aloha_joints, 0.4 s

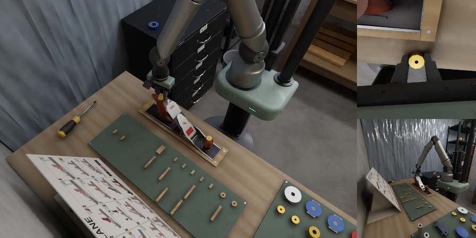R joints 35 24 -3 129 3 26 -51, 343 -238 835, 0 0 -100, 17 -99 0, 27. Torso joints 482. Base. Camera 846 237 1639, -46 -34 -82, -62 78 3
[0.619, 0.423, -0.054, 2.256, 0.058, 0.460, -0.892, 0.24, 0.482, 0.000, 0.000, 0.000]

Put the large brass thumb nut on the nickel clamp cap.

[0.613, 0.361, -0.061, 2.249, 0.049, 0.528, -0.884, 0.00, 0.482, 0.000, 0.000, 0.000]
